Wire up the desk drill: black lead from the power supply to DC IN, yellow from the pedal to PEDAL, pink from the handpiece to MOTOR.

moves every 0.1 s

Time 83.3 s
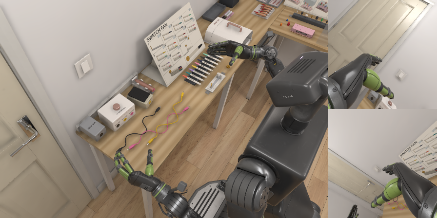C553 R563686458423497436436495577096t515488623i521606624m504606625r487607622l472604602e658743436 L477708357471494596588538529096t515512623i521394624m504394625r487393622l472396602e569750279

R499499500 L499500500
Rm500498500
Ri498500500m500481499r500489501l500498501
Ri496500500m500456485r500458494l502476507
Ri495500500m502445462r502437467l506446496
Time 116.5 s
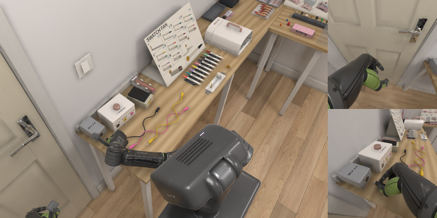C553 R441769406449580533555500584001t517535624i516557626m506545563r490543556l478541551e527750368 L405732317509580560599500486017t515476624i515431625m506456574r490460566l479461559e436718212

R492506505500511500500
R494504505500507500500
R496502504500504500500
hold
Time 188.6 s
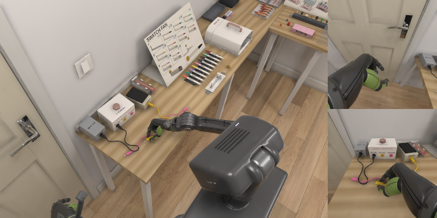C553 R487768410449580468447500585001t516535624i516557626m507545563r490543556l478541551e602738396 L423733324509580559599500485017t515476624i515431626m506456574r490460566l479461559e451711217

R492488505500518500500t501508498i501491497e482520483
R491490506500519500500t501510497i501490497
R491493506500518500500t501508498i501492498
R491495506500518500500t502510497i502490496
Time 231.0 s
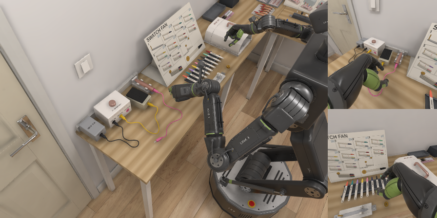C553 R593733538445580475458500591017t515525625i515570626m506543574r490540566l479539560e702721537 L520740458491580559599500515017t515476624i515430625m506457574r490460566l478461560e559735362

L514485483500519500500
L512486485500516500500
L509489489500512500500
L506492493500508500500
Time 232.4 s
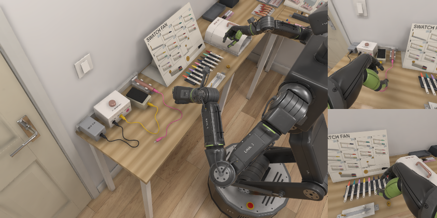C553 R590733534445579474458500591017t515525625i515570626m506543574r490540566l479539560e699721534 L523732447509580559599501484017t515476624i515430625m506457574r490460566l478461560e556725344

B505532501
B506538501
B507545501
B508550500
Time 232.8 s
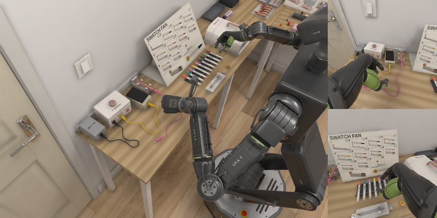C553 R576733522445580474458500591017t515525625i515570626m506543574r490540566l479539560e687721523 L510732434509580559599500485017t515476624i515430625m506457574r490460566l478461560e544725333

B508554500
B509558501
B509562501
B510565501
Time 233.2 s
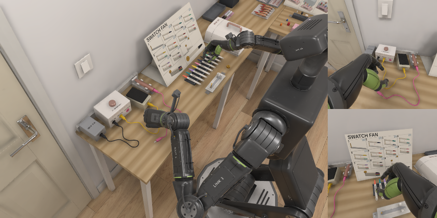C553 R558733503445580474458500591017t515525625i515570626m506543574r490540566l479539560e669721505 L492732415509580559599500485017t515476624i515430625m506457574r490460566l478461560e526725315

B510567501
B510568501
B510568501
B510567501
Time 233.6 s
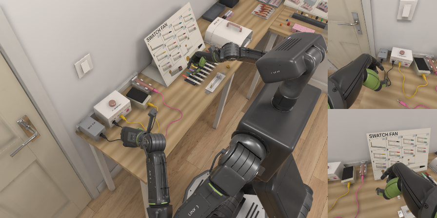C553 R536733482445580474457500590017t515525625i515570626m506543574r490540566l479539560e648721484 L470732394509580559599500485017t515476624i515430625m506457574r490460566l478461560e505725294

B510566501
B510564501
B510561501
B509557501
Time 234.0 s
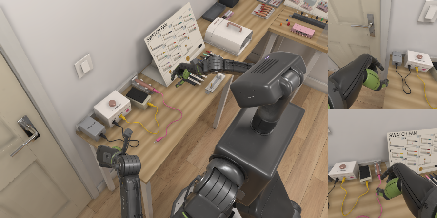C553 R516733462445580474457500590017t515525625i515570626m506543574r490540566l479539560e627721465 L450733374509580559599500485017t515476624i515430625m506457574r490460566l478461560e485725274

B508553500
B507548500
B506543501
B505536501
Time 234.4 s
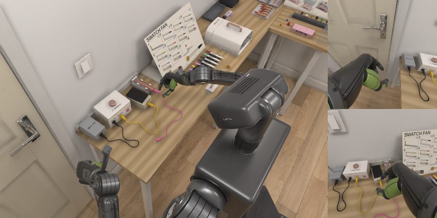C553 R501733447445580474457500590017t515525625i515570626m506543574r490540566l479539560e612721450 L436733359508580559599500486017t515476624i515430625m506457574r490460566l478461560e470725258

B505530500
B504523500
B502516500
B501508500
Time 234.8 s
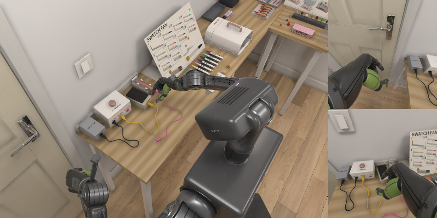C553 R494733441446580474457500590017t515525625i515570626m506543574r490540566l479539560e604721442 L429733353509580559599500486017t515476624i515430625m506457574r490460566l478461560e463725251

hold
hold
hold
hold
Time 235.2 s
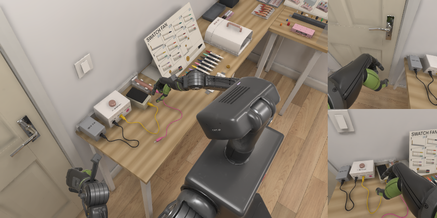C553 R495733442445580474457500590017t515525625i515570626m506543574r490540566l479539560e604721442 L430732353508580559599500486017t515476624i515430625m506457574r490460566l478461560e462725250

hold
R502503495500499500500
R506509491500498500500
R511518484500496500500
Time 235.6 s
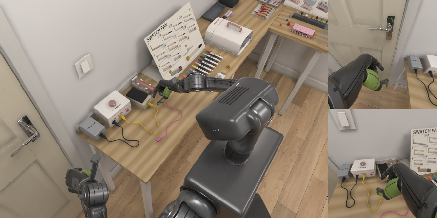C553 R496736439446580473455500589017t515525625i515570626m506543574r490540566l479539560e606722441 L429733353508580559599500486017t515476624i515430625m506457574r490460566l478461560e462725250

R515525478500495500500
R517532472500494500500
R518535469501493500500
R519536469501492500500
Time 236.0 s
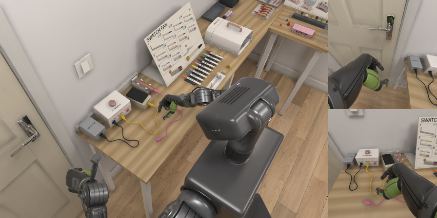C553 R504750427449580468447500585017t515525625i515570626m506543574r490540566l479539560e615723435 L430732353508580559599500486017t515476624i515430625m506457574r490460566l478461560e462725250

R518535470500492500500
R515529475500494500500
R512522481500496500500
R508514488500497499500
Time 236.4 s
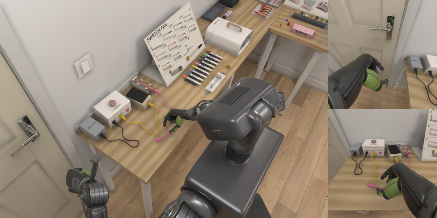C553 R509761417451580464440499580017t515525625i515570626m506543574r490540566l479539560e623724428 L430732353508580559599500486017t515476624i515430625m506457574r490460566l478461560e462725250

R504507494
hold
hold
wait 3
R499499500
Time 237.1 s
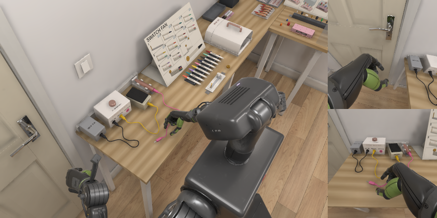C553 R510763416452580464439500580017t515525625i515570626m506543574r490540566l479539560e624725427 L430732353508580559599500486017t515476624i515430625m506457574r490460566l478461560e462725250

hold
hold
hold
R497503499
R492506497
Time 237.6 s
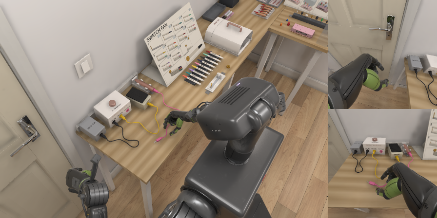C553 R509764416452580464439500580017t515525625i515570626m506543574r490540566l479539560e623726427 L430732353508580559599500486017t515476624i515430625m506457574r490460566l478461560e462725250

R486511495500501500500e486520492
R481516494500502500500e482525488
R481519493500502500500e482525485
R485519494500502500500e486521486
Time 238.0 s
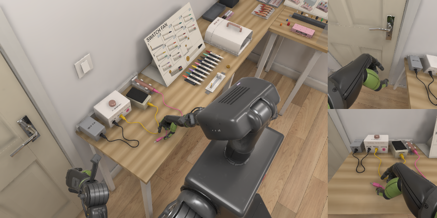C553 R502770414452580465441500581017t515525625i515570626m506543574r490540566l479539560e616735422 L430732353508580559599500486017t515476624i515430625m506457574r490460566l478461560e463724250

R491516495
R496512497
R499507499
R500504500
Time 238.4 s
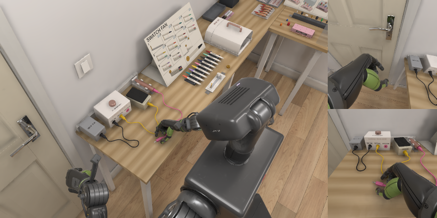C553 R499775412451580465442500581017t516525625i515569626m506543574r490540566l479539560e613740419 L430732353508580559599500486017t515476624i515430625m506457574r490460566l478461560e462725251

hold
R500503500500500500500
Rt498499500
Rt498499499
hold
R501502500t497500499
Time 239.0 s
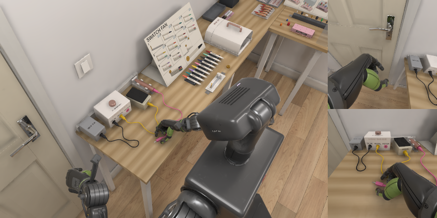C553 R499776412451580465442499581017t516524624i515569625m506543574r490540566l479539560e613740419 L430732353508580559599500486017t515476624i515430625m506457574r490460566l478461560e462725250

R502501499i499500500
Rt497500500
R502501500
Rt499503501i500494500
hold
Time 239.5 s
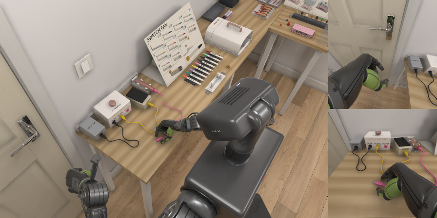C553 R499775412451580465442499581016t515525624i515569626m506543574r490540566l479539560e614739418 L429732353508580559599500486017t515476624i515430625m506457574r490460566l478461560e462725250

Rt499504501i500494500
Rt499505500i500494500
Rt499506500i500494500
Rt499507499i501493499
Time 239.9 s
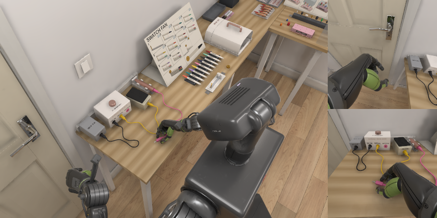C553 R500775412451580465442500581009t516528625i515561626m506543574r490540566l479539560e614739419 L430732353508580559599500486017t515476624i515430625m506457574r490460566l478461560e462725250

Rt499507499i501493499
Rt499507499i501494500
Rt498501499i500499500
Rt499507498i501494498m500500499r500500499l500500499
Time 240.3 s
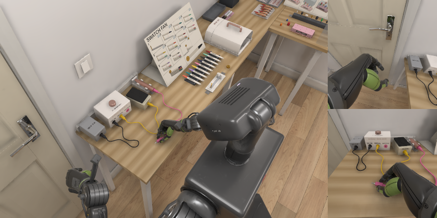C553 R499775412451580465442500581003t517532625i516556626m506543574r490540566l479539560e614739419 L430732353508580559599500486017t515476624i515430625m506457574r490460566l478461560e462725250

Rt500514495i502488494m500500497r500500497l501500497
Rt500518494i503485493
Rm500500497r500500497l501501497
Rt500518494i503485494m500500497r500500497l501501497
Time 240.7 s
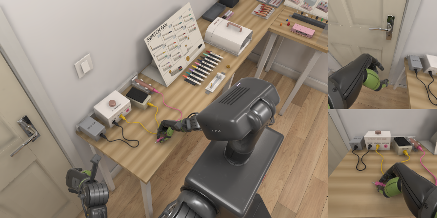C553 R499776412451580465442500581001t517533624i517555625m506543572r490540563l479539557e614739419 L430732353508580559599500486017t515476624i515430625m506457574r490460566l478461560e462725250

Ri502485494m500500497
Rm500500497r500500497l500500498
hold
Rt500517495m500500497r500501497l500500498
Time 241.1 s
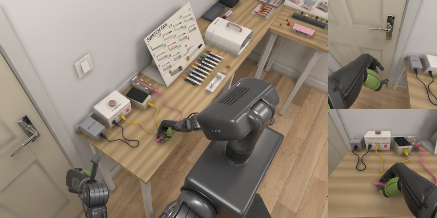C553 R499776412451580465442500581001t517534624i517555625m506544568r490540560l479540554e614739418 L430732353508580559599500486017t515476624i515430625m506457574r490460566l478461560e462725250

R500499501
R500497501500501500500
R499493501500503500500t500514496i502487495m500500497r500501498l500501499
R497488503500506500500t500508497i501491497l500501499
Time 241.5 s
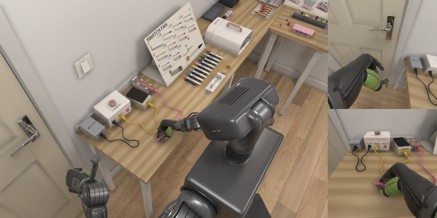C553 R499775412451580466443500582001t516534624i516556625m507544565r490541558l479540552e613740418 L430732353508580559599500486017t515476624i515430625m506457574r490460566l478461560e462725250

R495485505500509500500t500506498i501493498m500501498
R492484507500512500500r499501499l500501499
R489485509500516500500t500507498l500501500
R488487511501518500500
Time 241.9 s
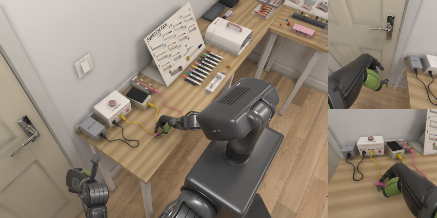C553 R496768416445580475459500591002t516533624i516556625m507545563r490542556l478542551e607746412 L430732353508580559599500486017t515476624i515430625m506457574r490460566l478461560e462725250

R487489511501518500500t500508498i501492497
R487492511500518500500t500510497i501490496e469516482
R487494511500519500500t501512497i502488496e468514482
R487496512500519500500t500508498i501493498
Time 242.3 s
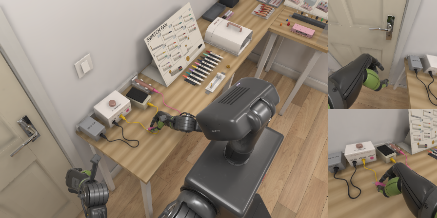C553 R490765422441580491485500599002t516533624i516556625m507545563r489543556l478542551e594753404 L429732353508580559599500486017t515476624i515430625m506457574r490460566l478461560e462725250

R486499512500518500500t501508498
R486501512500518500500t501507498
R486501511500519500500e467504492
R486501511501519500500e467500502
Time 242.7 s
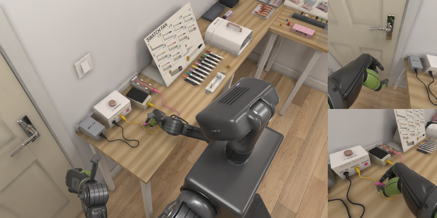C553 R484765427440580505509501600002t517533624i516556626m507545563r489543556l478542551e580757398 L429733353508580559599500486017t515476624i515430625m506457574r490460566l478461560e462725250

R486501513501518500500e467497506
R486501513500518500500e467495505
R486500513500519500500e465495500
R486500512500519500500
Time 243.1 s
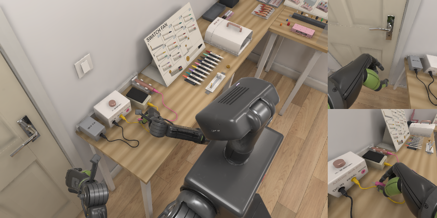C553 R477766434445580524540500592002t517533624i516556626m507545563r489543556l478542551e565755400 L429733353508580559599500486017t515476624i515430625m506457574r490460566l478461560e462725250

R486502512500518500500
R486503512500518500500
R486504513500517500500
R487505511500514500500e471487502
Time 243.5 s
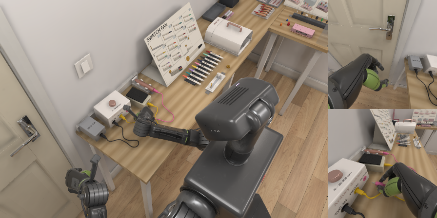C553 R470768439454580538563500578002t517533624i516556626m507545563r489543556l478542551e550752396 L429733353508580559599500486017t515476624i515430625m506457574r490460566l478461560e462725250

R489505510500511500500e477487510
R492503508500507501500e485490510
R495501505500503501500e491493508
R498499503500501500500e496495508
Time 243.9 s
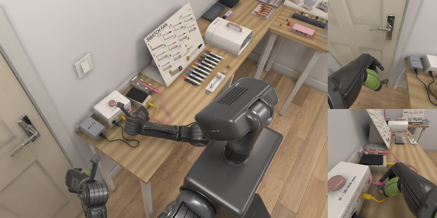C553 R466770443458580543571500570002t517533624i516556626m507545563r489543556l478542551e543747400 L429733353508580559599500486017t515476624i515430625m506457574r490460566l478461560e462725251

R500499502e498497507
Re500498504
hold
hold
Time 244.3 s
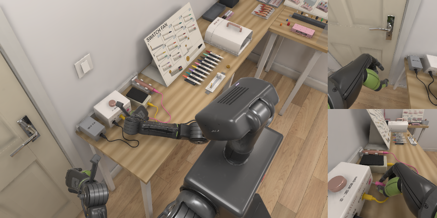C553 R466770444458580543571500570002t517533624i516556626m507545563r489543556l478542551e542746402 L429733353508580559599500486017t515476624i515430625m506457574r490460566l478461560e463725250

hold
hold
hold
R502499500
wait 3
R501499501500501500500
R500500502500503500500
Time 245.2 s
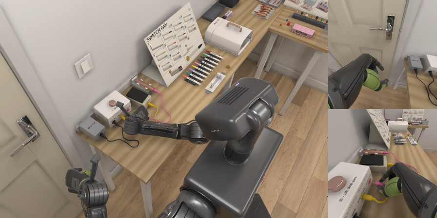C553 R466770444458580543571500570002t517533624i516556626m507545563r489543556l478542551e542746401 L429733353508580559599500486017t515476624i515430625m506457574r490460566l478461560e463725250

R499500503
R499500504500502500500
R499499504
R498499503
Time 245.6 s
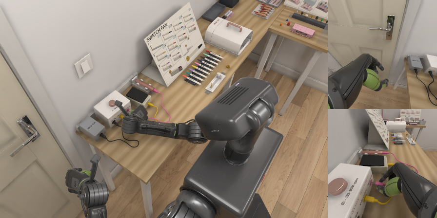C553 R465770445460580545574499567002t517533624i516556626m507545563r489543556l478542551e540745401 L429733353508580559599500486017t515476624i515430625m506457574r490460566l478461560e463725250

R498499503
R498498502
R499498502
R499499502
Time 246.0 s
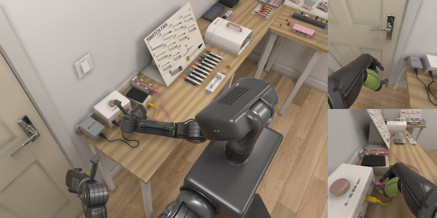C553 R464770446460580545574499567002t516533624i516556626m507545563r489543556l478542551e539744402 L429733353508580559599500486017t515476624i515430625m506457574r490460566l478461560e463725250

Ri502491497
Rt502509498i502489496
Rt502511497i502487495
Rt503513496i502486494
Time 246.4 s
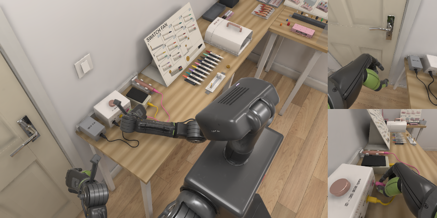C553 R464770446460580545574499567002t516533625i516556625m507545563r489543556l478542551e539744402 L429733353508580559599500486017t515476624i515430625m506457574r490460566l478461560e462725251

R500499501t503518494i503482492
R498499503t504527488i505474486
R496499505500499501500t505529487i506472485e497496507
R494499506t505530487i506471485e496494510
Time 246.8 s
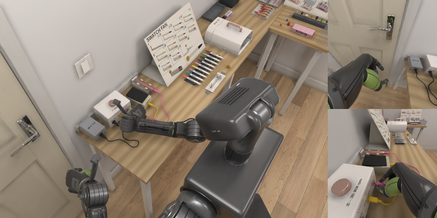C553 R463770447460580544574500568000t516535624i516555625m507545563r489543556l478542551e539743403 L429733352508580559599500486017t515476624i515430625m506457574r490460566l478461560e462725251

R494499506500499500500t505529487e495493509
R493499507i506471484l500500499
R492499507
R493499505500499501500
